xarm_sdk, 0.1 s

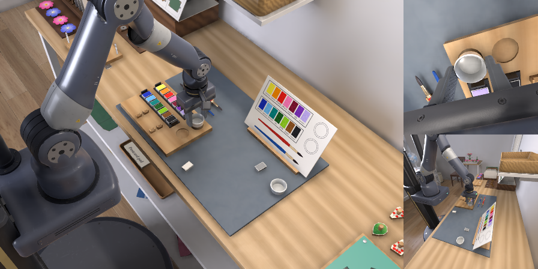R 479 1 55, 0 0 -100, -100 -2 0, 45. Base. Camera -35 -754 1056, 37 53 -76, 81 -59 -1
arm.set_servo_cartesian([479.0, 1.0, 55.1, -179.9, 0.2, -88.6])
arm.set_gripper_position(346)
base.move(0.0, 0.0, 0.0)

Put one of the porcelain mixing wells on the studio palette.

arm.set_servo_cartesian([479.5, 1.7, 42.6, -179.5, -0.1, -89.1])
arm.set_gripper_position(316)
base.move(0.0, 0.1, 0.0)
